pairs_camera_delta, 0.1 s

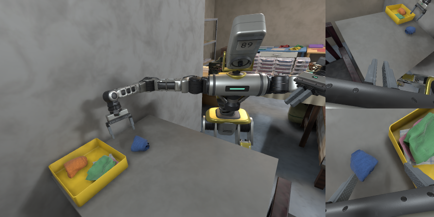R -219 130 880, 25 93 27, -81 36 -47, 110. L 482 -24 594, -70 68 21, -17 -44 88, 14. Base. Camera 637, -8 -89 -45

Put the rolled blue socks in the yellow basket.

R: position x=+12 y=+1 z=+6 rotation rx=+0.5 ry=-5.4 rz=-3.8 | base forward=+0 left=+0 turn_left=+0.0
